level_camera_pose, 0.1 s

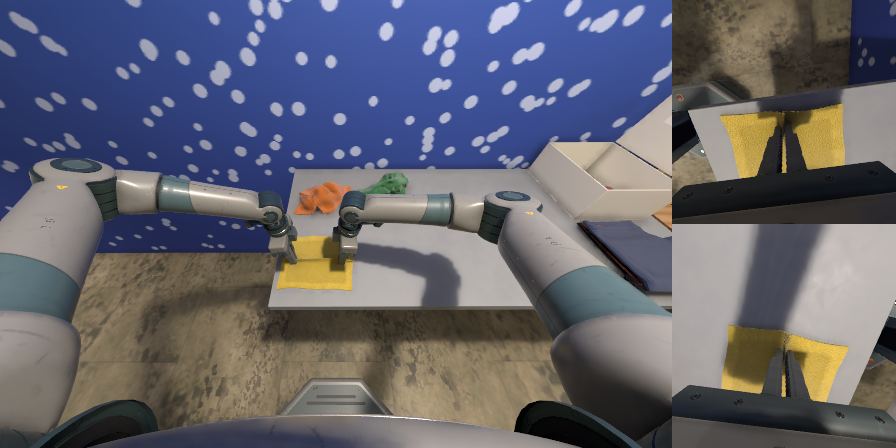R 20 675 424, -11 99 0, 1 0 -100, 6. L -151 675 425, 10 99 1, -1 0 100, 7. Base. Head 0 49. Camera 691, 0 75 66, 100 0 0
R505669356489599500501500400006 L462669356510599501499500600007 B500500500 E500500

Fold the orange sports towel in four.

R505668357489599500501500400006 L462668357511599500499500600007
